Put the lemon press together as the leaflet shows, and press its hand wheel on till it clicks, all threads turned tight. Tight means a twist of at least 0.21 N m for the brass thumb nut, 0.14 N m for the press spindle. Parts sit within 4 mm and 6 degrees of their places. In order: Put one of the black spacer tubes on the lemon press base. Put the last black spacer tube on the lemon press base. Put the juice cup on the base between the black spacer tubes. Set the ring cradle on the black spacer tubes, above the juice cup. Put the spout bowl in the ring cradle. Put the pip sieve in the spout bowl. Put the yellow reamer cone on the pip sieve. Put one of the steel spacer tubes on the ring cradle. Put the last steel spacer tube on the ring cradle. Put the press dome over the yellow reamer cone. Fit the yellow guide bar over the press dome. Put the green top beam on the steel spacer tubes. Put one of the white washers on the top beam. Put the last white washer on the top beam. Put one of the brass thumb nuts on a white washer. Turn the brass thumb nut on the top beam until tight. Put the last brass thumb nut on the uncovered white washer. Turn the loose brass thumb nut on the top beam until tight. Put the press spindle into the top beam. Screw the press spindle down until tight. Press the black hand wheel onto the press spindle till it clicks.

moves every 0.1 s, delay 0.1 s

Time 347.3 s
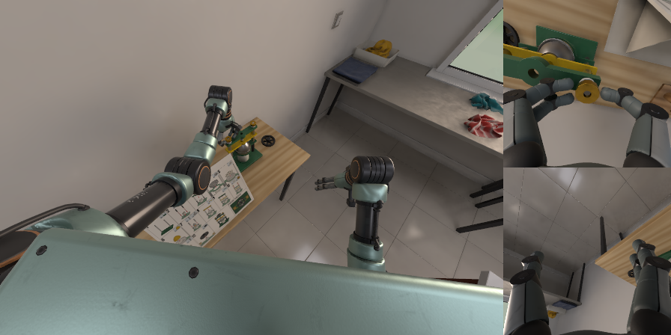C558 R583645320514596526401512513126t500425646i512574647m488574647e572630236 L473652383500600500449500414035t500526629i512475630m488475631e458600305

L499499499500446500500
L500499499501447500500
L500499498501445500500
L500499498500445500500
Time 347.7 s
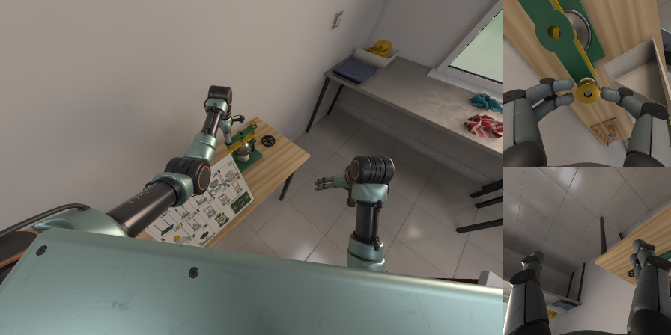C558 R583645320515596526401512513126t500425646i512574647m488574647e572630236 L473652383500600500528500404035t500526629i512475630m488475631e458600305

L499498499500446500500
L499498499500447500500
L499499499500445500500
L499499499500446500500
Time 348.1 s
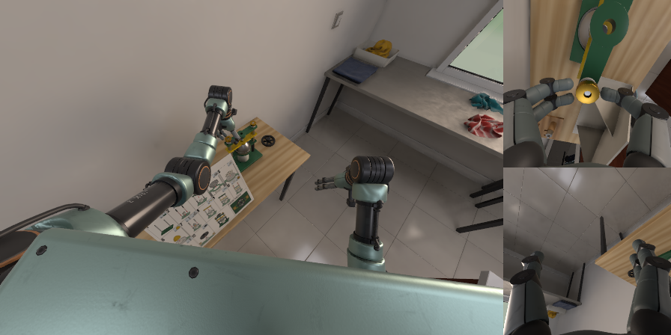C558 R583645320514596526401512513126t500425646i512574647m488574647e572630236 L473652383500600500590500456035t500526629i512475630m488475631e458600305

L500499499500446500500
L500499498500446500500
L500499498501446500500
L499499498501446500500
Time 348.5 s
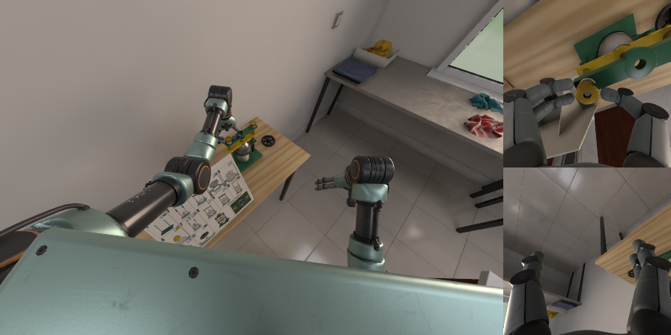C558 R583645320514596526401512513126t500425646i512574647m488574647e572630236 L473652383500600500593500536035t500526629i512475630m488475631e458600305

L499499499500446500500
L499499499500449500500
L500499499500468500500
L500499498500489500500
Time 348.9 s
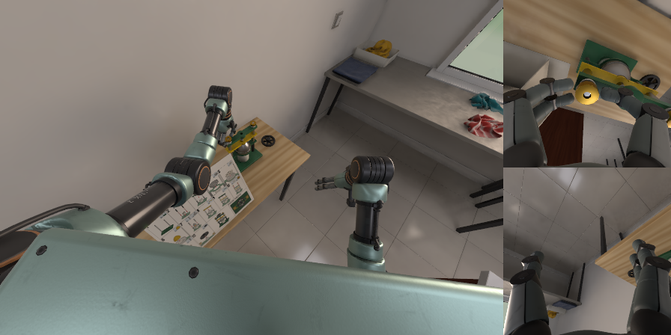C558 R583645320514596526401512513126t500425646i512574647m488574647e572630236 L473652384500600500543500590035t500526629i512475630m488475631e458600305

hold
hold
L500499499500501500500t500495500i500504500m500504500
L500499499500502500500t500494500i500505500m500505500
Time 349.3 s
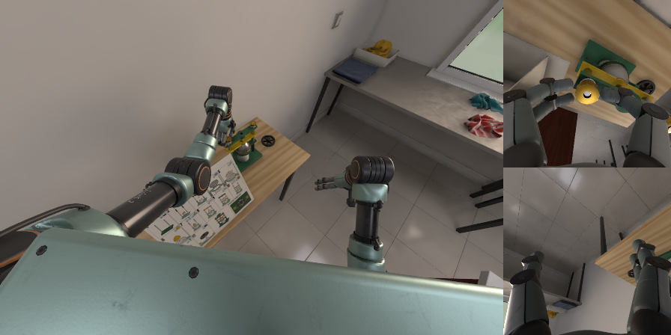C558 R583645320514596526401512513126t500425646i512574647m488574647e572630236 L473652383500600500539500592035t500526629i512475630m488475631e458600305

L499498499500502500500i500505500m500505500
L499499499500503500500t500502500i500505500m500505500
L499499498500505500500i500505500m500505500
L499499498500508500500t500501500i500500501m500501500
